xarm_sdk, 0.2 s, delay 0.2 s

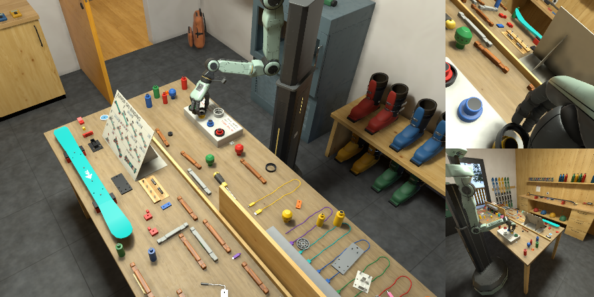R 282 344 933, 0 0 -100, 9 100 0, 52, tips 20 17 149, 31 88 150, 8 88 150, -13 51 67. Base. Camera -771 1651 2298, 40 -58 -71, -82 -57 0
arm.set_servo_cartesian([282.2, 343.8, 933.0, -180.0, 0.0, 175.0])
arm.set_gripper_position(380)
arm.move_thumb(19.8, 17.3, 148.8)
arm.move_index(31.2, 87.9, 150.0)
arm.move_middle(8.1, 88.0, 149.8)
arm.move_ring(-13.5, 51.4, 67.3)
base.move(0.0, 0.0, 0.0)

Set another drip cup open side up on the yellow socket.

arm.set_servo_cartesian([283.7, 343.5, 932.1, -180.1, 0.1, 175.0])
arm.set_gripper_position(270)
arm.move_thumb(20.4, 26.4, 147.9)
arm.move_index(30.6, 82.6, 149.2)
arm.move_middle(8.0, 84.3, 148.9)
arm.move_ring(-13.4, 51.0, 67.5)
